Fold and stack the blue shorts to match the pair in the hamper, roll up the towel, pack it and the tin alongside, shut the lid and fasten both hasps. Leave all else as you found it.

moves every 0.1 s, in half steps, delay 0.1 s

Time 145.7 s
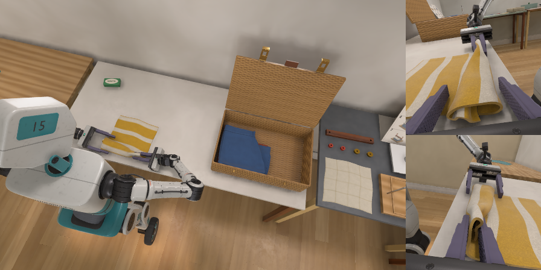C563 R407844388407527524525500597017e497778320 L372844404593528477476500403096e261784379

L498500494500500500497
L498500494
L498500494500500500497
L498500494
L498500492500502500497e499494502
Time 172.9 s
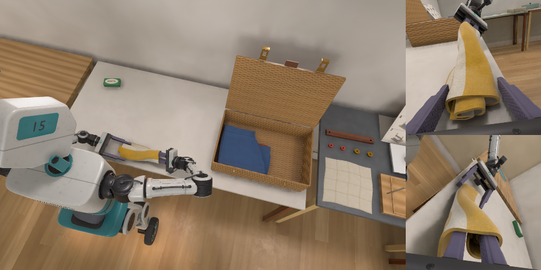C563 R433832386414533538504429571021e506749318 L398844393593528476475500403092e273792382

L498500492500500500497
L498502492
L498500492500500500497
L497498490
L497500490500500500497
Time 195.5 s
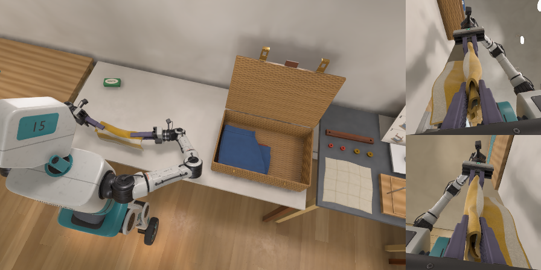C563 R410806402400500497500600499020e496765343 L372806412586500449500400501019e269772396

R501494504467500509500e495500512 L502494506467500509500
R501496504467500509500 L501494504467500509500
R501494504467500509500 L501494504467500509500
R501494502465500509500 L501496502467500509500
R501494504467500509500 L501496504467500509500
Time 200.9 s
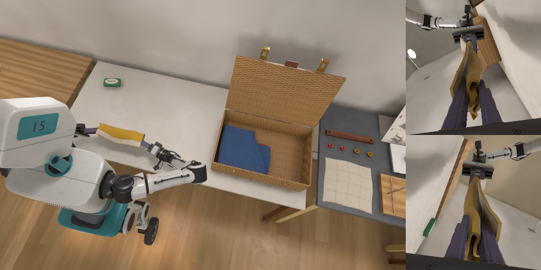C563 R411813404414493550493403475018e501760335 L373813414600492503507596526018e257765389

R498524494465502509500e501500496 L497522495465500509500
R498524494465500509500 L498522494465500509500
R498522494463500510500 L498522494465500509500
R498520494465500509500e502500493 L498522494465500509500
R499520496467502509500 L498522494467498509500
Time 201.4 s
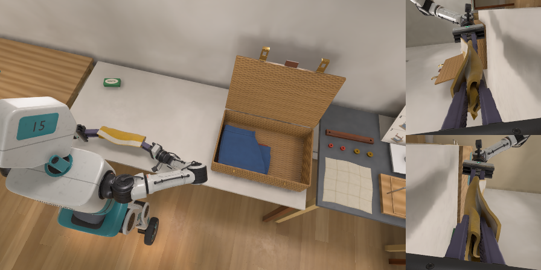C563 R410819403414501552501400504018e501760334 L372819413600501504499600496018e257763390

R499522496467502507500 L499520496469498508500
R499520496469500506500 L498520494470500510500
R498520494469500508500e501500496 L498520494470500510500
R500522494469502508500 L498522494467498509500
R500522494469502506500 L498520494469498508500
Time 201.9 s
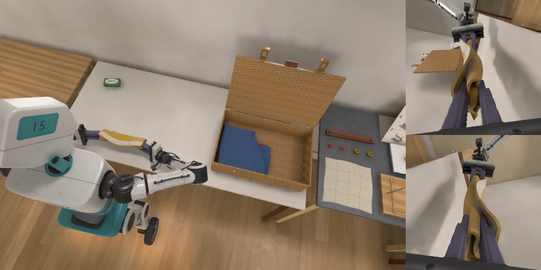C563 R410825401414512550509408538018e502759333 L372825411599512503490592463018e258761391

R498520494469502508500 L498520494469500508500
R498522494469502508500e499502502 L498522494469500508500e515488519
R498522494471500506500e499502502 L499522496472498510500
R500522494472500505500e498498509 L498522494473498509500
R498522494474502505500e497496513 L498522494473498509500
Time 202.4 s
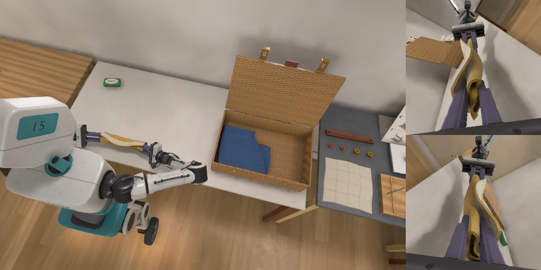C563 R409831400414520547516424563018e501759334 L372831410598520500484577438018e261759395

R498522494474504503500 L499522496473498509500
R499520496472502503500 L498522494474498511500
R499518496472502505500 L497520495476498511500
R499516496478502504500 L499516496479500508500
R499516496484500502500 L499514498485500504500
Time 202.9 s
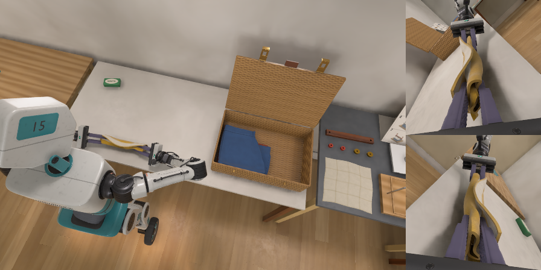C563 R409837398414528542520443579018e500758338 L371837408596528496480558421018e264757398

R499514498486500502500 L499512498486498504500
R499510498486502502500 L499512496487498506500
R501510496486502502500 L499510498487500506500
R499508498488500501500 L499508498487500506500
R500506500492500502500
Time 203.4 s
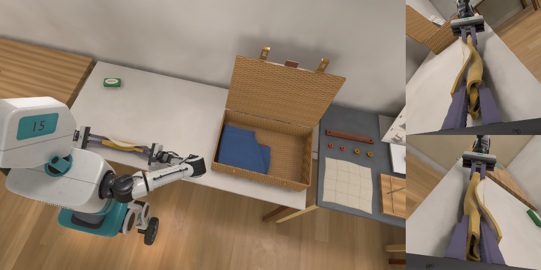C563 R409840397414532539522455586018e499757341 L371840408595531492478546414018e267756401

hold
L500500500
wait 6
R500500500500500500509
hold
hold
hold
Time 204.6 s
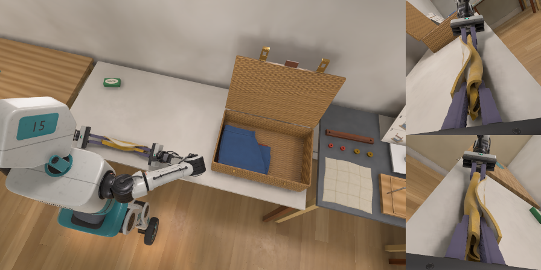C563 R409841397413532538523457588018e499757342 L371841407594532492477543413018e268756401

hold
hold
R502500499
R508498498
R513494494
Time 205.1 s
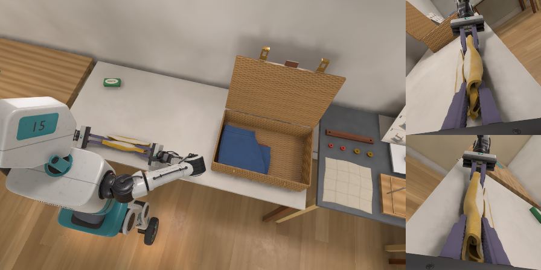C563 R409841397413532538523458588027e499757342 L371841407594532492477543413018e268756401

R518492491
R524490489
R526490489503498497500
R524490489507496496500
R524490489510496497500
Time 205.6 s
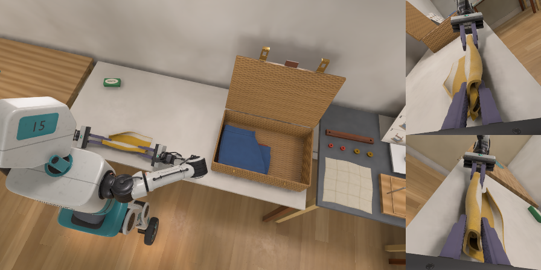C563 R415839395414533538522457587027e501754339 L371841407594532492477543413018e268756401

R525490487508498498500
R527490486507498496500
R528490488509496495500
R528490488515492494500
R528488488522490490500e509500462
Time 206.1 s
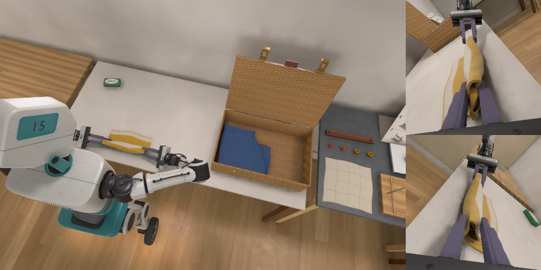C563 R421836392414533538518450585027e503751333 L371841407594532492477543413018e268756401

R527490486524492489500e509502456
R527490486522492490500e508498459
R528488488522490490500e506502459
R526490489521492492500
R516496491511496495500
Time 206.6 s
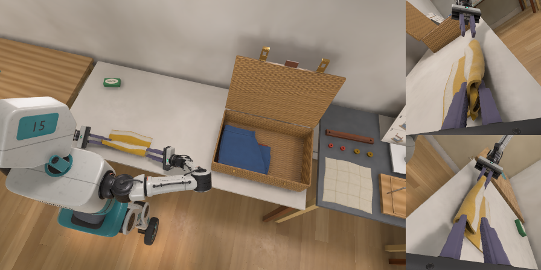C563 R430833388413533538505431572027e506750322 L371841408594532492477543413018e268756401

R504498499504498499500
hold
hold
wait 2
L500500500498500501508
hold
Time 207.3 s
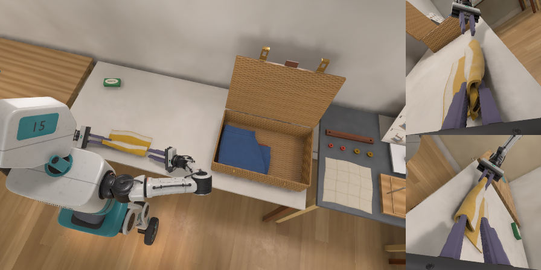C563 R432832388413532538502427568027e506750320 L371841408594533492477543412018e268756401

hold
hold
hold
hold
L500500500500500500513
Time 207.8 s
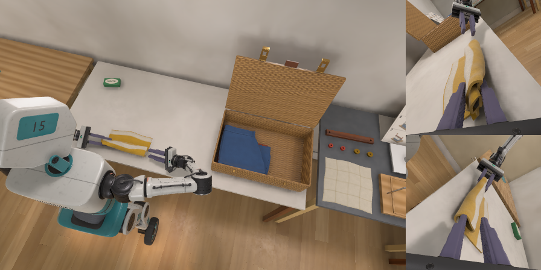C563 R432832388413532538502427568027e506750320 L371841408594533491477542412027e268756402

hold
hold
hold
L496498499502500499503
L488492501504502499500
L478486502506502498500
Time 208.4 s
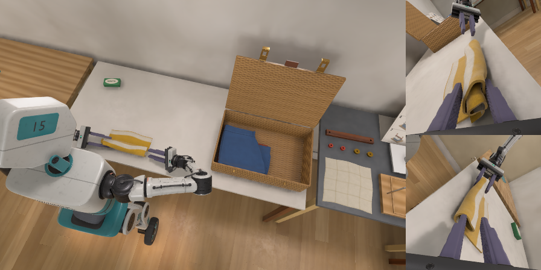C563 R432832388413532538502427568027e506750320 L370841407594532492477543413043e268756401

L468480502508502500500
L462478504512504499497
L464478504518508497500
L464480504522508498500
L464480504524508498500e465490470
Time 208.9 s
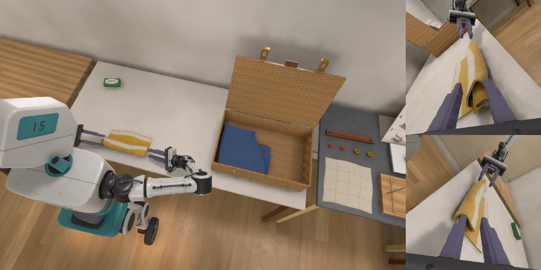C563 R432832388413532538502427568027e506750320 L361835408594533491474554420043e262750397

L462482504526510497497e461498463
L459482503526510497500e463496462
L464484504522508496497e471496468
L480492503512504499500e485502481
L494498502504502499497
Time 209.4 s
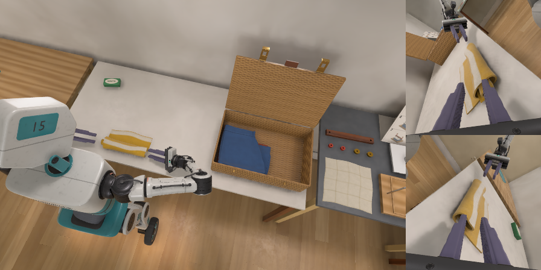C563 R432832388413532538502427568027e506750320 L352831409594532492470570435034e252748388

hold
hold
hold
R500496500509492494500 L500498500509508502500
R498494501515484488500 L498498501518516504497
R498492501517482487500 L498498501522520504500
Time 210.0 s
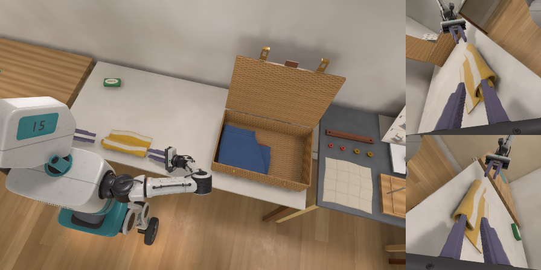C563 R432832388413533536499425566027e506750321 L351830409594533490468573439031e252748388

R498492501517480487500 L498498499523520502500
R496492501519480487500 L498496499523518502500
R496492501519482487497 L498496501523518502497
R496492501519482485497 L498496499521520503500
R499492502521480486497 L498498499525520502500e497500497
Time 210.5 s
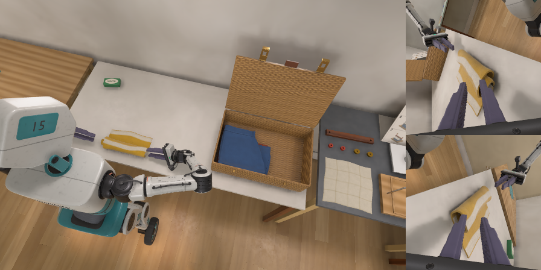C563 R431830388412539527479416550027e506748322 L350829409590539481457582463025e253746390

R498496501541472483500 L500500500546526494500
R498498501565466480500 L500500500566534484500e487518483
R499500498575464480500e500516484 L500498500575536480500e484526477
R502500499577464479500 L500500500577536479500
R500500500577462479500 L500500500577538479500
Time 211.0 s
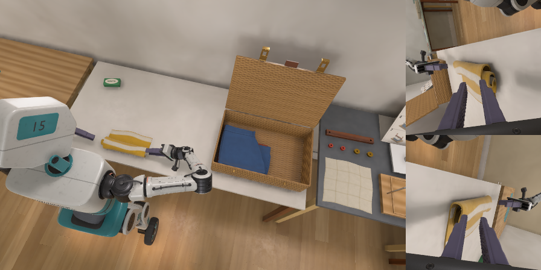C563 R430829388412543523456410499024e506748321 L350829409588542477461590519025e251749387

R500500500575462480500 L500500500577538479500
R500500500575464480500 L500500500577536479500
R500500500577464479500 L500500500577536479500
R500500500577462479500 L500500500577538479500
R500500500577462479500 L500500500577538479500
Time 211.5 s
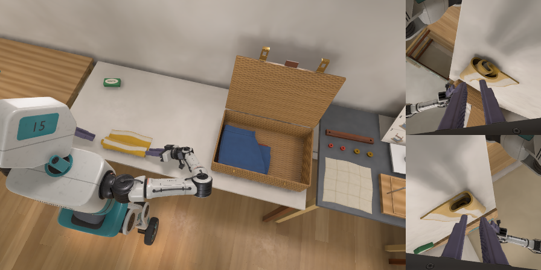C563 R430829388412542523456448427024e506751318 L350829409588542478496554584025e249753384

R501500502577464479500 L500500500577536479500
R500500500577464479500 L500500500577536479500
R500500500575462480500 L500500500577536479500
R500500500575462480500 L500500500577538479500
R500500500577462479500 L500500500577538479500
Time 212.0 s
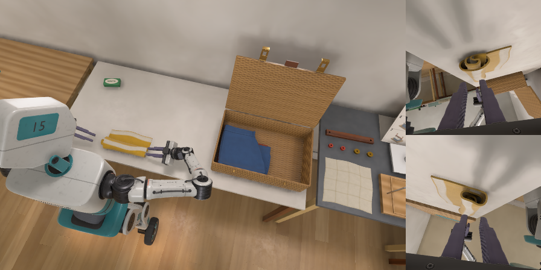C563 R430829388412543522485520403024e506753317 L350829409588542478533481593025e248756381

R500500500578462481500e499500498 L500500500577536479500e499502498
R500500500578464481500 L500500500577536479500
R500500500577464479500 L500500500577538479500
R499500498577462479500 L500500500577538479500
R500500500577462479500 L500500500577538479500
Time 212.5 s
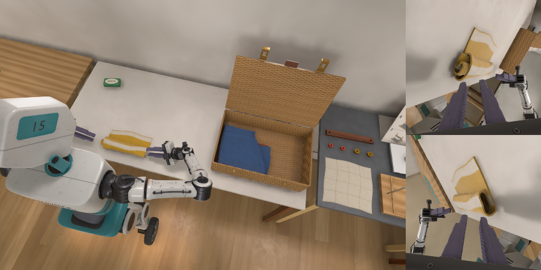C563 R431829388412542523524579444024e506754316 L350829409588542477548421539025e248758380

R500500500577464479500 L500500500577536479500
R500500500577464479500 L500500500577536479500
R500500500575462480500 L500500500577538479500
R500500500575462480500 L500500500577538479500
R501500502577464479500 L500500500577538479500
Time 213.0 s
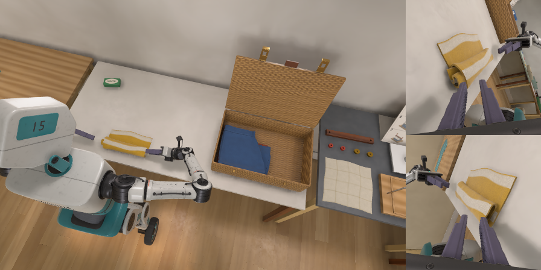C563 R431829388412542522547586522024e505756314 L350829409588542478531414459025e247760378

R500500500577464479500e500500500 L500500500577538479500
R500500500577462479500 L500500500577538479500
R501500502577462479500 L500500500577538479500e499504498
R500502500575462480500 L502498499577538479500
R496500501572466483518 L504500501573534478517
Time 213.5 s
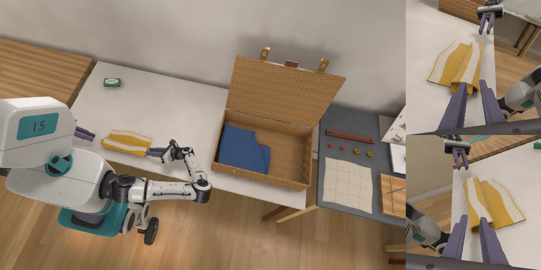C563 R431829388412543523541541581024e505757314 L350829409588543477497458409025e247762376

R482504509545478492500 L518506499543520484500
R463510518517492502534 L532510498514508490534
R456512522504500507500 L541512499500502492500
R456512522502500508540 L543512499496500493540
R458512522502500506534 L543512497497498495500
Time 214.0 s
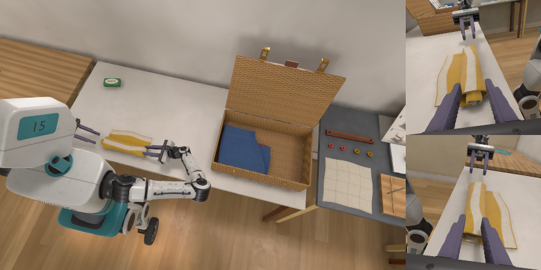C563 R425830391411539523524500597030e504762317 L355830409589539477474501403046e250768378

R460510521502502506500 L539512498498498494500
R474506511 L522508498
R493504504501500502500 L508502500
L500500500500500500500
hold
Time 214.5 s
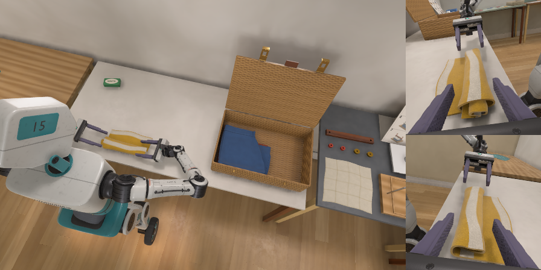C563 R416833395409534523525500597075e501768322 L364833408591534477475500403075e254773380

R498502499500500500505 L502502499500500500505
R484514502 L517514495499500498500
R469526506501500504511e487522522 L531528492499500496511
R469530508 L531530492499500496500
R479528508501500504500 L521528494499500496500
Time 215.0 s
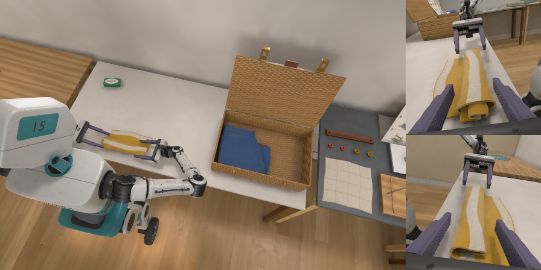C563 R412836396408533523524500597086e500771324 L368836407591533476475500403084e257776381

R490526501501500504500 L512524497499500496500
R498522499501502504500 L504522499499500496500
R500518500501502504500 L500518500499500496500
R500516500501500504497 L498516501499498496500
R501508502501500504497 L500508500499500496497
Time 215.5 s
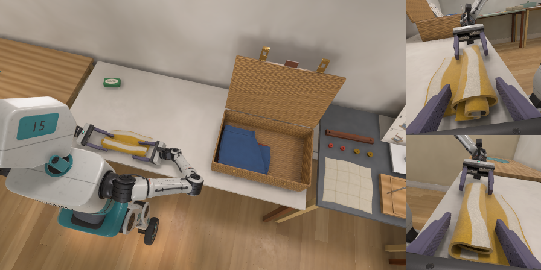C563 R410842396407529524525500597086e496777326 L371842407593529476475500403086e261783381

R500502500
hold
R500500500499500498497
hold
hold
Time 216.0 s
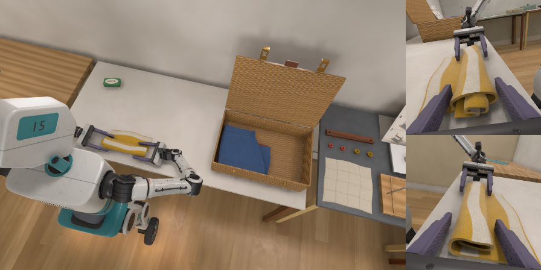C563 R410844397407528524525500597083e496778326 L371844407593527476475500403083e262784380

hold
R500500500500500500497 L500500500500498500497
hold
R500500500500500500497 L500500500500500500497
hold
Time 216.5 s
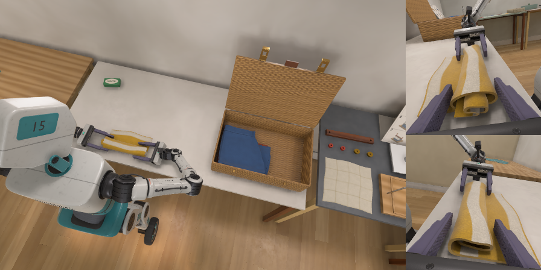C563 R410844397407528524525500597080e496778326 L370844407593527476476500403080e262784380

R500500500501500502497 L500500500500500500497
hold
R500500500500500500497 L500500500500500500497
hold
R500500500500500500497 L500500500500500500497
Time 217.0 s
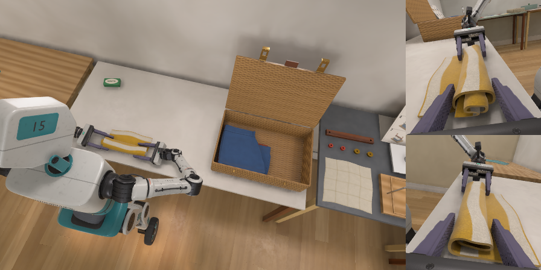C563 R410843397407527524525500597071e496778326 L370844407593527476475500403071e262784380

hold
R500500500500500500497 L500500500500500500497
hold
R500500500500500500497 L500502500500500500497
hold
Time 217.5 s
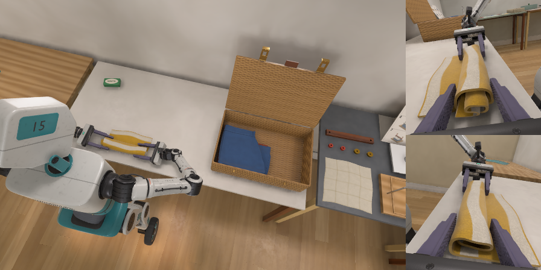C563 R410843397407527524525500597065e496778326 L370844407593527476475500403065e262784380

R500500500500500500497 L500500500500500500497
hold
R500500500500500500497 L500500500500500500497
hold
R500500500500500500497 L500500500500500500497
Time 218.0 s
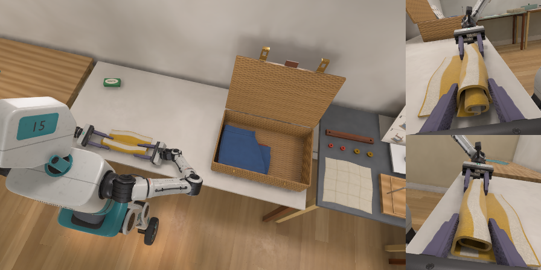C563 R410843397407527524525500597056e496778326 L370844407593527476475500403056e262784380

hold
R500500500500500500497 L500500500500500500497
hold
R500500500500500500497 L500500500500500500497
hold
